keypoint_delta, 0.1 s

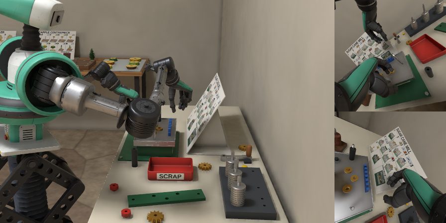R 45 478 1435, -1 100 1, 67 0 74, 32, tips 15 23 124, 23 70 125, 7 70 125, -10 40 66, -22 39 60. L -146 516 1448, 7 100 2, -99 7 -11, 44, tips 15 -17 125, 24 -76 125, 7 -76 125, -10 -40 66, -21 -39 60. Base. Camera 692, 0 33 95, 100 0 0

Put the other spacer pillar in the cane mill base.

R500500500503499504497499497t500500500i500500500r500500499l500500500 L513500445491497501491502494t500500500r500500500l500500500 B500500500
